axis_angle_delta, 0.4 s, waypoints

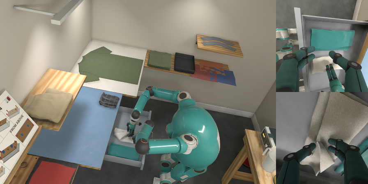R 475 -89 736, 13 1 -99, -42 91 -5, 32, tips 0 -25 145, 12 24 147, -12 24 147. L 383 97 852, 21 0 -98, 98 -1 21, 36, tips 0 27 145, 12 -26 146, -12 -26 146. Base. Camera 423 1268 2351, 2 -77 -64, -98 -13 13

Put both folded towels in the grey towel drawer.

right position: 0.0 0.0 0.0; gripper: 2.0; thumb: 0.0 0.5 0.0; index: 0.0 -0.5 0.0; middle: 0.0 -0.6 0.0
left thumb: 0.0 0.0 0.0; index: 0.0 0.0 0.0; middle: 0.0 0.0 0.0
